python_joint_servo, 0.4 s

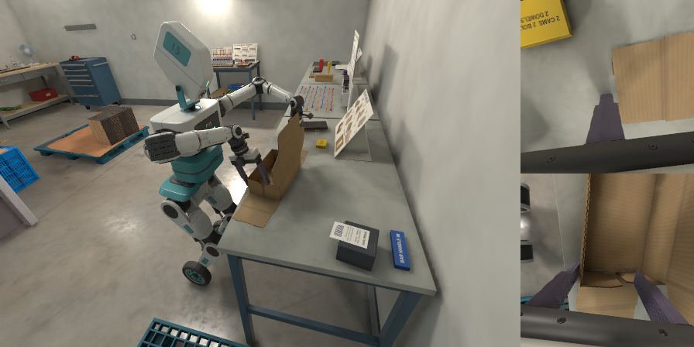R joints 122 38 -113 124 -88 67 -1, 425 -111 68, 31 9 -95, 95 -10 30, 97. L joints 116 57 -121 93 -76 81 26, 481 360 22, 0 0 -100, -7 -100 0, 0. Torso joints 279. Base. Camera 783 -888 699, -33 76 -57, 93 36 -6
right.servo_j([2.126, 0.663, -1.965, 2.165, -1.533, 1.171, -0.017])
right.gripper.move(0.097)
left.servo_j([2.022, 1.001, -2.111, 1.615, -1.335, 1.416, 0.461])
left.gripper.move(0.000)
torso.move(0.279)
base.move(0.000, 0.000, 0.000)

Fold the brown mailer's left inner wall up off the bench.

right.servo_j([2.080, 0.661, -1.978, 2.119, -1.471, 1.163, -0.076])
right.gripper.move(0.095)
left.servo_j([1.995, 0.987, -2.111, 1.617, -1.345, 1.390, 0.478])
torso.move(0.277)
